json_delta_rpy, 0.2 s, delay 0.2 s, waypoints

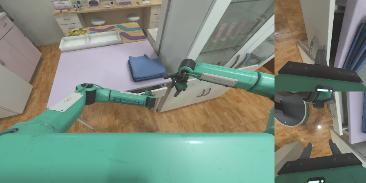R 498 -252 935, -1 1 -100, 99 17 0, 60. L 557 -84 775, 66 -2 -75, 75 -2 66, 0. Base. Head 0 56. Camera 124 -2 1489, 55 0 -83, 0 -100 0

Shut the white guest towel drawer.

{"right": {"position": {"x": 0.1, "y": -0.7, "z": -0.6}, "rotation": {"roll": 0.0, "pitch": 0.1, "yaw": 0.0}}, "left": {"position": {"x": 36.8, "y": 8.3, "z": -0.2}, "rotation": {"roll": -0.1, "pitch": -0.5, "yaw": -0.1}}, "base": {"forward": -0.5, "left": -0.8, "turn_left": 0.0}}
